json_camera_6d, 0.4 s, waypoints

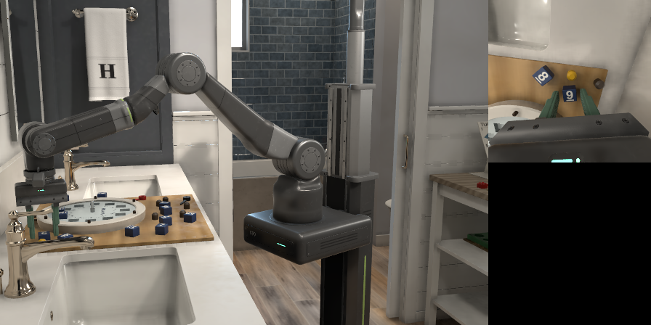R -476 165 1235, 0 98 18, -91 8 -41, 41. Base. Camera 1315, 0 -98 -17
{"arm": {"position": [-0.476, 0.165, 1.235], "rotation": [0.414, 0.161, -0.896, -0.910, 0.075, -0.407], "gripper": 0.041}, "base": [0.000, 0.000, 0.000]}

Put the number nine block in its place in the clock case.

{"arm": {"position": [-0.476, 0.161, 1.234], "rotation": [0.414, 0.161, -0.896, -0.910, 0.075, -0.407], "gripper": 0.001}, "base": [0.000, 0.000, 0.000]}
